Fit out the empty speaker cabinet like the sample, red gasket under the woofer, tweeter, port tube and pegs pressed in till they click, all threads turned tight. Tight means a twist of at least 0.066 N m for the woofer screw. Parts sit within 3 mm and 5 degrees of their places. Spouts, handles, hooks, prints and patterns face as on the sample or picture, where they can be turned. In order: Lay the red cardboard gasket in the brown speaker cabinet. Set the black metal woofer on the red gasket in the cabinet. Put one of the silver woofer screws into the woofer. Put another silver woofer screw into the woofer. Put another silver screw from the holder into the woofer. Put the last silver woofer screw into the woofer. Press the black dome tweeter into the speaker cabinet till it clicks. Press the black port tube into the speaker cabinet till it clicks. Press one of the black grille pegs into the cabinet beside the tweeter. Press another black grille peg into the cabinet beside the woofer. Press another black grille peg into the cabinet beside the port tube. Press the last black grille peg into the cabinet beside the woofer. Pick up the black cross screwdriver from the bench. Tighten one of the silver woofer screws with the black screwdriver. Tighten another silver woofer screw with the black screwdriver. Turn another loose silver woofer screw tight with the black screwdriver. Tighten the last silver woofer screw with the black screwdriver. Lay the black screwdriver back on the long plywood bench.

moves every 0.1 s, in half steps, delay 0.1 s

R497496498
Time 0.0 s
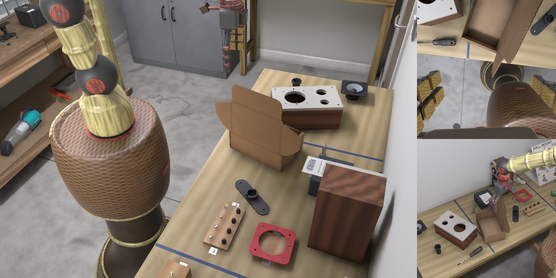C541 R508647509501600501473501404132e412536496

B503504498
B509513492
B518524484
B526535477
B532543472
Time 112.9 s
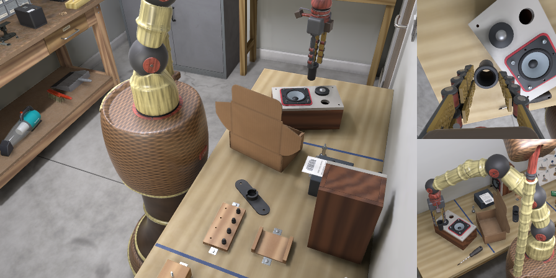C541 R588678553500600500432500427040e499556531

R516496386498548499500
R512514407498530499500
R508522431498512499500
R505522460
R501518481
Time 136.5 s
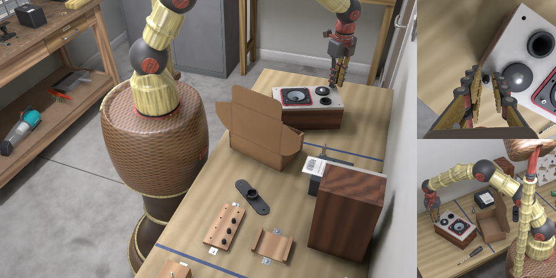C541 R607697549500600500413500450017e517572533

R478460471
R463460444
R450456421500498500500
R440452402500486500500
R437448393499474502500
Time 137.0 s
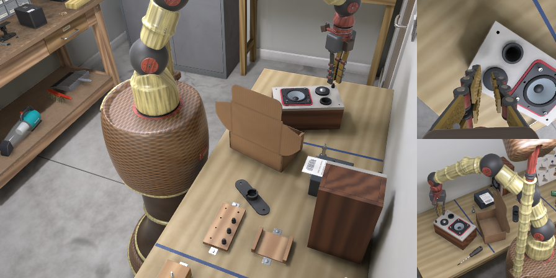C541 R599687535501600500414501449017e506561525

R436450387499468502500
R439450387499466502500
R440448385499466502500
R444448383499466502500
R445448381499466502500
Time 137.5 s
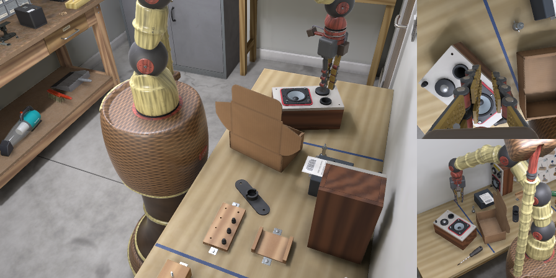C541 R583674505501600500433501426017e490551513

R445450381499466502500
R448456388499468502500
R452462396499472502500
R456470408498474503500
R459476414499476502500
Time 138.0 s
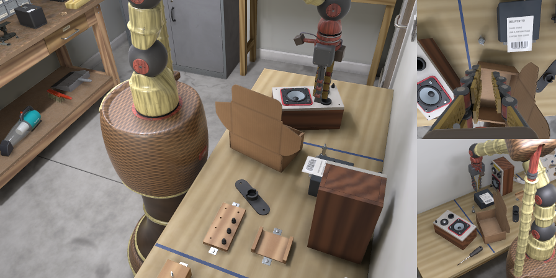C541 R569663476501600501456501410017e479546504

R459484417499476502500
R456490418499478502500
R453498420497478501500
R449506422497478501500
R444516429500478500500
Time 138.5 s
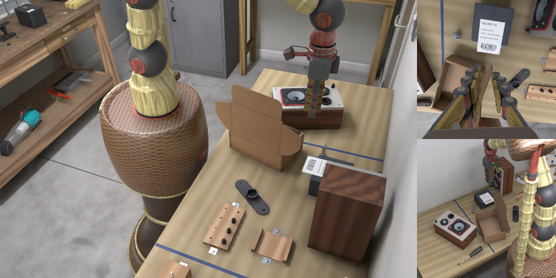C541 R558661454500600500477500403017e474545498

R444526433500478500500
R437538436499476502500
R431550437497474501500
R423564439498470499500
R414576442500468500500
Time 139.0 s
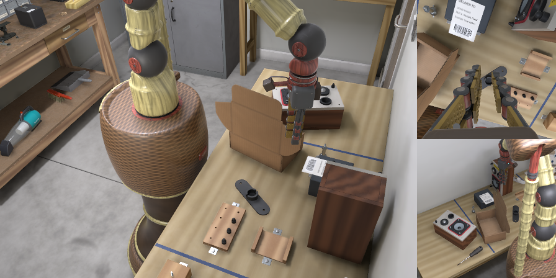C541 R542671436500600501499501400017e472547491

R411584445499468502500
R411590450497466501500
R412594455498466499500
R413594461500468500500e507530440
R419590467499476502500e507534440
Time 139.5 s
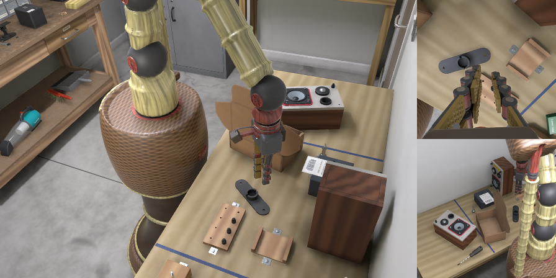C541 R519696422501600501529501404017e471554477

R430584472497486501500e505536446
R443572481497494501500e504536455
R458554487e504530462
R474536492e506524473
R487522498e507516483
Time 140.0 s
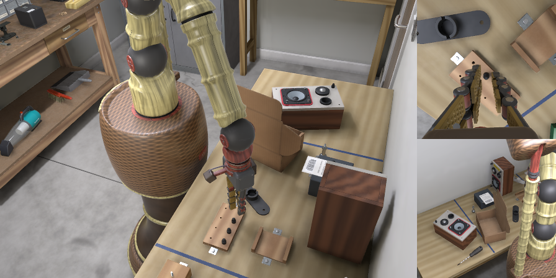C541 R503715415500600501538501408017e471561466

R494510501e507510490
Re506506494
hold
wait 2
R501496503
R501496506
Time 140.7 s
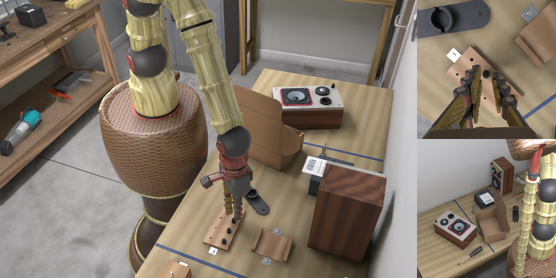C541 R503718415500600500538500408017e471562465

R501496506
hold
hold
R499506502
R501514503
R501518503
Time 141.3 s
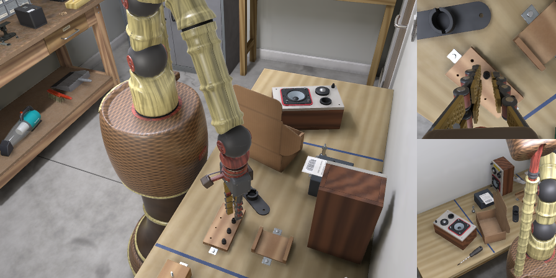C541 R503719415500600500538500408017e472563465

R499516502
R498514503
R498508503
hold
hold
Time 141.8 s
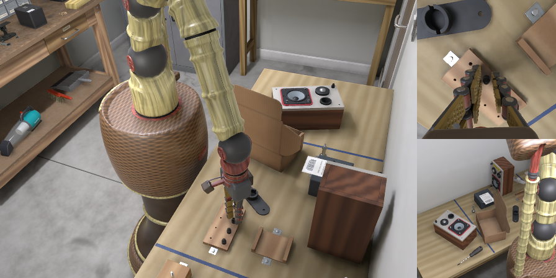C541 R503723415500600500538500408017e473565463

R499496504500500500492
hold
hold
R499496502
hold
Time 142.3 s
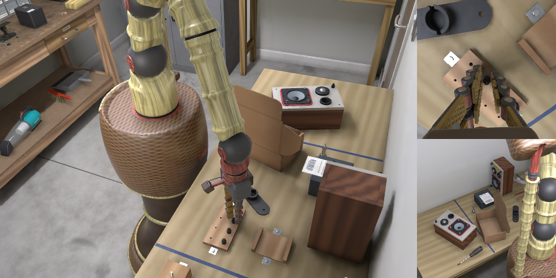C541 R503723415500600500538500408009e473565463

hold
R499498502500500500497
hold
hold
hold
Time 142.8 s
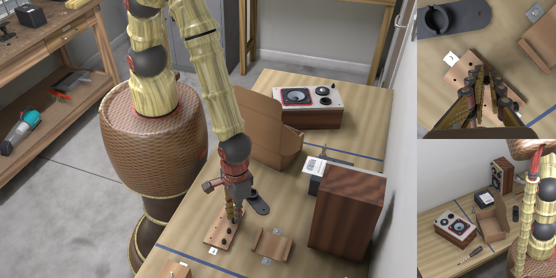C541 R503723415500600501538501408008e473565463

R498480503
R499462504
R500446507
R502440516
R507428536
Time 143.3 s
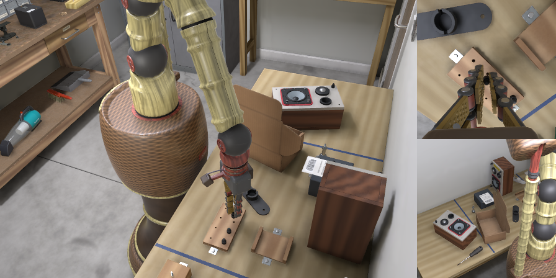C541 R503713417500600500538500408008e470559469

R514416558500498500500
R520404574500488500500
R521398584500476500500
R522394585500470500500
R524394586502466501500
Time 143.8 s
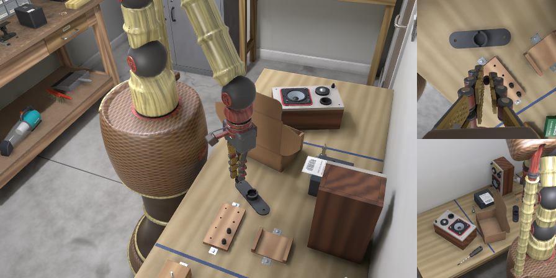C541 R508689436500600499551499414008e460545492

R525392584504466501500
R526392583504466501500
R527392581503466499500
R527394581502466501500
R529400579502466501500
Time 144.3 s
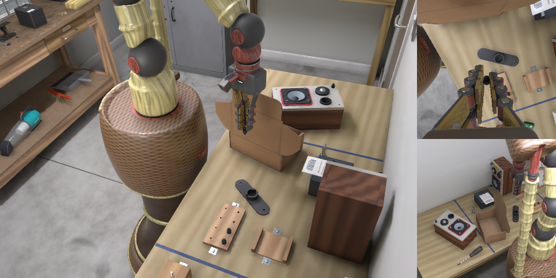C541 R516661458500600499575499434008e445537513

R531408576503468499500
R529424572504472501500
R528438569504476501500
R531454569503478499500
R532466574503478499500
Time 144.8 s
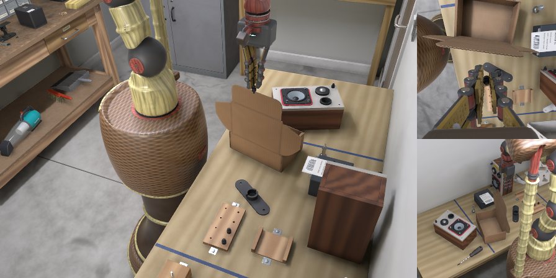C541 R524642478500600499589500454008e435536520

R531482579503476499500
R532496582503476499500
R532512582503478499500
R531524579503478499500
R532540582501474498500
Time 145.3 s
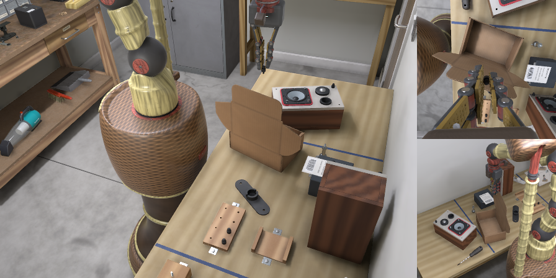C541 R533643499499600499596500473008e438536519

R533552587501472498500
R532566596503470499500
R534576600503468499500
R532586599503466499500
R531588598504464498500
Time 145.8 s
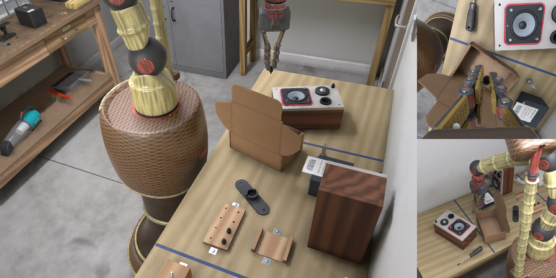C541 R542661525499600499600501501008e453538520

R527590595504464498500
R525590592502468497500
R522588585501476498500
R519582575503486499500
R516568559504494498500
